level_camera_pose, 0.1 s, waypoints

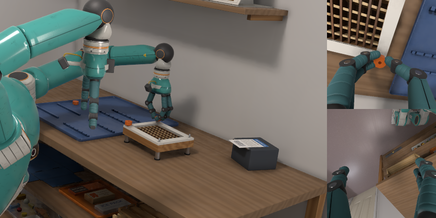R -133 368 1245, 0 100 0, -20 0 98, 126, tips 0 -75 146, 12 74 147, -12 74 147. L 37 552 1921, 0 100 0, -77 0 64, 12, tips 0 14 144, 12 -10 145, -12 -19 146. Base. Camera 637, 3 26 96, 99 -11 0
R467592561500600500480500598126t500500500i500500500m500500500 L509638730500600500423500564012t500500500i500500500m500500500 B500500500

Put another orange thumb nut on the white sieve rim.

L509638731500600500461500592000t500472484i500517492m500529486
